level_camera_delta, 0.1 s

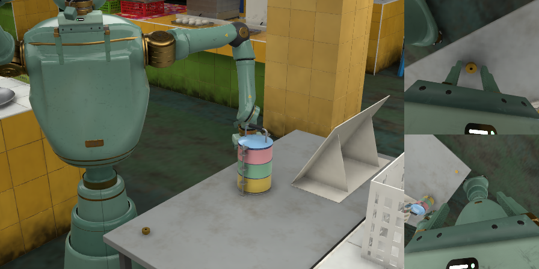R -317 333 1299, 0 100 0, -98 0 -19, 110. L 161 864 1719, 0 100 1, 98 -1 18, 44. Base. Camera 1661, -1 40 92, 100 1 0

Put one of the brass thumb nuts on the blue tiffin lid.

R500500500 L500500501500500500460 B500500500
